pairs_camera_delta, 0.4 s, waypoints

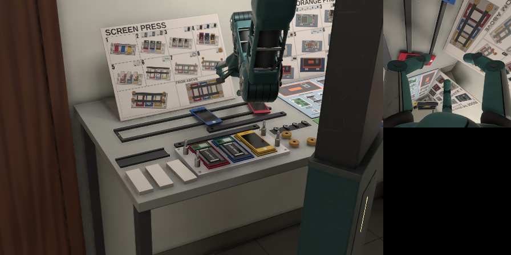R 144 -156 1640, -7 32 94, -20 -93 30, 75, tips 0 -46 152, 40 23 152, -39 23 152. Base. Camera 1596, 1 -89 -46

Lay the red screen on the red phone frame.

position x=+15 y=+2 z=+18 rotation rx=-8.0 ry=+15.0 rz=+35.3 grip=+1 thumb thumb_x=+0 thumb_y=+0 thumb_z=+0 index index_x=+0 index_y=+1 index_z=+0 middle middle_x=+0 middle_y=+0 middle_z=+0 | base forward=+0 left=+0 turn_left=+0.0
